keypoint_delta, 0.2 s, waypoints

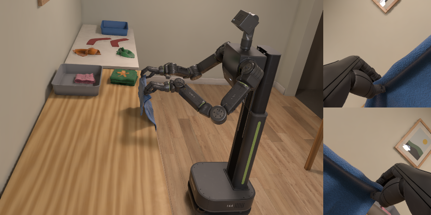R -50 756 1886, -68 73 -9, -72 -68 -9, 1, tips 12 34 103, 16 49 105, 3 48 104, -10 43 102, -23 45 91. L -21 756 1651, -68 73 -9, 72 68 9, 0, tips 13 -31 105, 18 -43 106, 1 -42 107, -11 -38 102, -24 -40 92. Base. Camera 964, 4 46 89, 100 -10 0

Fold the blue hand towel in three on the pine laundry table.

R477510497500499502506505503t505525486i501483493m501494497r500500500 L477510496503502502503503501t505466482i497520490m503511493r500500500l500499500 B500500500
